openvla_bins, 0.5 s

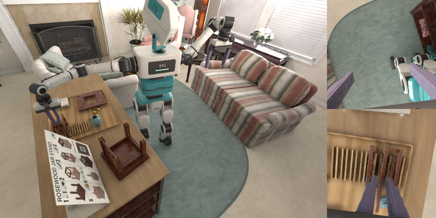R -711 84 1012, -6 74 67, -86 30 -41, 20. L 351 -300 1034, -6 74 67, -93 20 -31, 128. Base. Camera 1716, 6 -74 -67

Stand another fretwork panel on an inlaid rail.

126 145 144 128 128 128 40 128 128 128 128 128 128 255 128 128 128
